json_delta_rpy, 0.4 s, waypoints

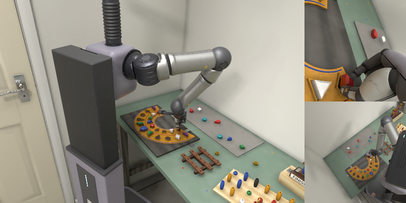R 328 -162 802, -2 0 -100, 97 26 -2, 5, tips 13 27 104, 13 50 105, 5 38 53, -8 36 47. Base. Camera -570 -684 1527, 69 54 -49, 62 -78 1

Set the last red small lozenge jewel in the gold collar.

{"arm": {"position": {"x": 0.0, "y": 0.0, "z": -10.0}, "rotation": {"roll": -0.2, "pitch": -0.1, "yaw": -0.2}, "grip": 0.00, "thumb": {"thumb_x": 0.8, "thumb_y": 11.5, "thumb_z": -3.5}, "index": {"index_x": 1.6, "index_y": -11.8, "index_z": -4.3}, "middle": {"middle_x": 0.0, "middle_y": -0.5, "middle_z": 0.6}, "ring": {"ring_x": 0.0, "ring_y": -1.4, "ring_z": 1.3}}, "base": {"forward": 0.8, "left": -0.2, "turn_left": 0.0}}
